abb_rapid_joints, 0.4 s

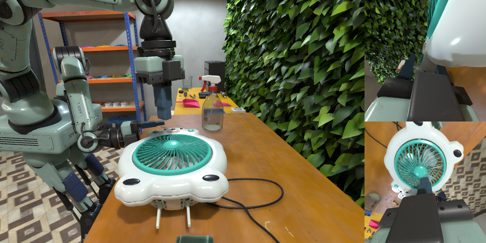R joints 30 33 29 65 -35 79 43, 467 -377 985, 1 0 -100, -71 -71 0, 0. L joints -64 89 -16 77 -108 82 70, 435 -213 871, 98 18 5, 7 -10 -99, 52. Torso joints 326. Camera 517 -788 1111, -2 94 -34, 100 1 -4
T_ROB_R: MoveAbsJ [30.4,33.2,28.9,64.8,-35.4,78.5,42.5], vmax, fine, tool0;
T_ROB_R: g_MoveTo 0.0;
T_ROB_L: MoveAbsJ [-64.0,89.2,-16.0,77.4,-107.6,81.9,69.7], vmax, fine, tool0;
T_ROB_L: g_MoveTo 51.8;
Set_torso [325.5];

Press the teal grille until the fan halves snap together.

T_ROB_R: MoveAbsJ [42.7,19.6,29.1,72.6,-27.5,79.3,30.7], vmax, fine, tool0;
T_ROB_R: g_MoveTo 40.0;
T_ROB_L: MoveAbsJ [-64.3,84.2,-17.8,91.9,-109.9,83.1,79.6], vmax, fine, tool0;
T_ROB_L: g_MoveTo 69.7;
